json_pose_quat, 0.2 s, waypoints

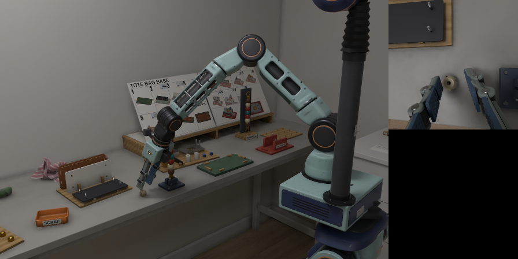R 569 317 56, 42 8 -91, 18 -98 -1, 39. Base. Camera -505 1171 677, 66 -69 -30, -72 -69 -1
{"arm": {"position": [0.569, 0.317, 0.056], "rotation": [0.024, -0.972, -0.086, -0.216], "gripper": 0.039}, "base": [0.000, 0.000, 0.000]}

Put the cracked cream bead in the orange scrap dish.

{"arm": {"position": [0.569, 0.318, 0.055], "rotation": [0.025, -0.972, -0.086, -0.217]}}
